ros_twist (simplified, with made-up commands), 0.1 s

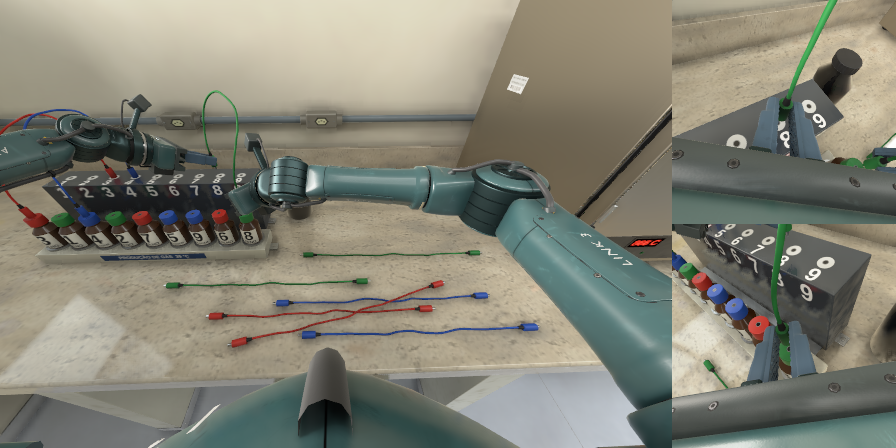R 540 196 173, 56 66 -51, 77 -64 1, 12. L 644 295 215, 66 -56 -50, -64 -77 1, 12. Base. Camera 114 -3 461, 75 -2 -66, -3 -100 0

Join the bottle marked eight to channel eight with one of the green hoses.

right_twist: {linear: {x: 0.000, y: 0.000, z: 0.000}, angular: {x: 0.00, y: 0.00, z: 0.00}}
right_gripper: {position: 0.000}
left_twist: {linear: {x: 0.000, y: 0.000, z: 0.000}, angular: {x: 0.00, y: 0.00, z: 0.00}}
left_gripper: {position: 0.000}
cmd_vel: {linear: {x: 0.000, y: 0.000}, angular: {z: 0.00}}
